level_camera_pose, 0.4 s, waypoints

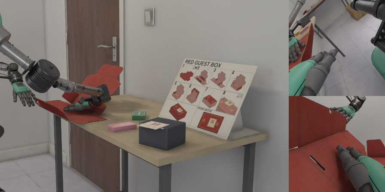R -299 439 1695, -22 95 21, -71 -31 63, 30, tips 55 104 74, 27 144 96, 2 154 101, -17 145 97, -40 123 85. L -620 411 1863, 7 99 -11, -61 13 79, 30, tips 56 -104 74, 26 -143 97, 5 -153 102, -17 -141 102, -39 -123 85. Base. Camera 1146, 0 18 98, 100 -1 0
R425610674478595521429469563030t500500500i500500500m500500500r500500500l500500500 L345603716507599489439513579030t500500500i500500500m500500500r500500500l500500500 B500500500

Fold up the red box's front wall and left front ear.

R425613672482597516426476563015i499496505m515478518r499498502l500499500 L349603719508599489439513578030r500497496l500500501
